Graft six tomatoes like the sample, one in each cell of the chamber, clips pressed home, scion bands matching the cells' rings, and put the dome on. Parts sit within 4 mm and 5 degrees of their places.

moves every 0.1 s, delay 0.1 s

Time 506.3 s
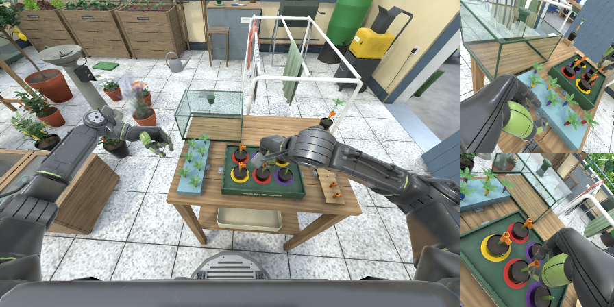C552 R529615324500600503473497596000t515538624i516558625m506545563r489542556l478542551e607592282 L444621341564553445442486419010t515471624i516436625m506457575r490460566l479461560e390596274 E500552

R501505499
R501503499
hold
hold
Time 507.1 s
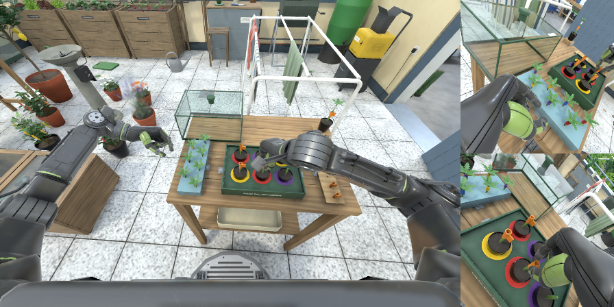C552 R529618324500600503473497596000t515538624i516559625m506545563r489542556l478542551e608592281 L444621341564553445442486419010t515471624i516436625m506457575r490460566l479461560e390596274 E500552

Rt500496500i500504500
Rt500496500
Ri500503500
Rt500496500i500501500m500498503r500500503l501498502
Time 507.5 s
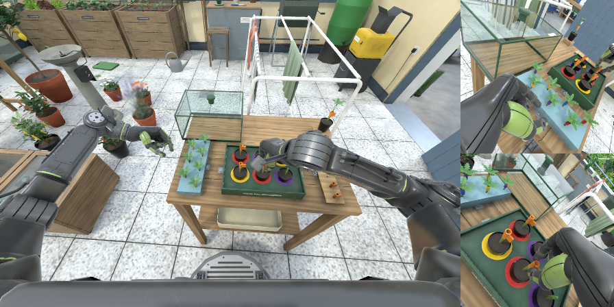C552 R529618324500600503473497596005t515534624i516563625m506545563r489542556l478542551e608592281 L444621341564553445442486419010t515471624i516436625m506457575r490460566l479461560e390596274 E500552

Rt500496500i499500500m500499507r500499504l501497503
R500494499i499500500m500500506r501498507l501498506
R500485499m500500504r500500504l500500504e500491507
R502483495m500500502r500500504l500500503
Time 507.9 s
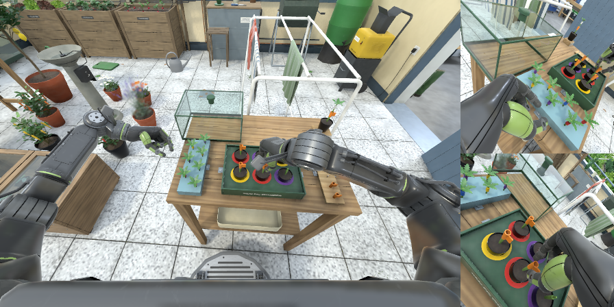C552 R529616324500600503473497596009t515530624i515564625m506544569r490541561l479539556e608592281 L444621341564553445442486419010t515471624i516436625m506457575r490460566l479461560e390596274 E500552

R504490490m500500502r500500502l500500502
R504497489m500500502r500500502
R503502492i500501500m500500502r500500502l501500502
R502505496m500500502
